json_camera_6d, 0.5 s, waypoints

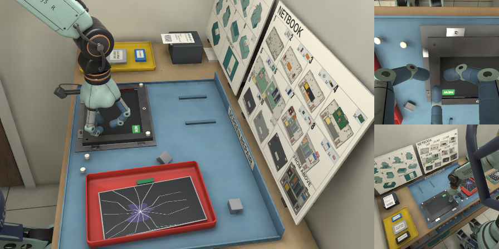R -214 6 914, -5 76 65, 34 -60 72, 26, tips 0 -21 132, 18 11 133, -18 11 133. Base. Camera 662, 6 -77 -64
{"arm": {"position": [-0.214, 0.006, 0.914], "rotation": [-0.937, -0.263, 0.228, 0.344, -0.600, 0.722], "gripper": 0.026, "thumb": [0.000, -0.021, 0.132], "index": [0.018, 0.011, 0.133], "middle": [-0.018, 0.011, 0.133]}, "base": [0.000, 0.000, 0.000]}

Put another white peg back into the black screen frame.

{"arm": {"position": [-0.246, 0.088, 0.838], "rotation": [-0.937, -0.258, 0.237, 0.347, -0.586, 0.732], "gripper": 0.026, "thumb": [0.000, -0.021, 0.132], "index": [0.018, 0.011, 0.133], "middle": [-0.019, 0.011, 0.133]}, "base": [0.000, -0.001, 0.000]}
